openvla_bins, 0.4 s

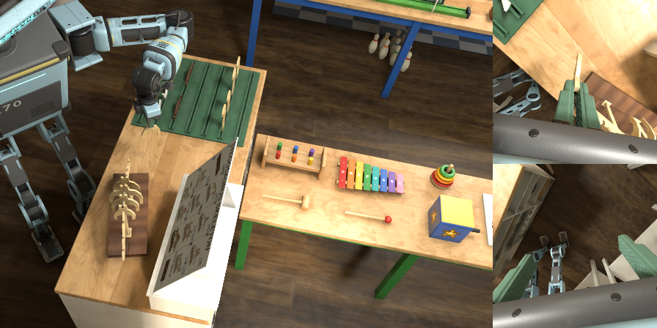R -788 122 1297, -9 58 81, -79 45 -42, 110. L -327 -140 1726, -9 57 81, 43 76 -48, 5. Base. Camera 1567, 9 -58 -81

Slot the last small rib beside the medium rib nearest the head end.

128 128 128 128 128 128 255 103 176 74 125 149 156 1 128 128 128
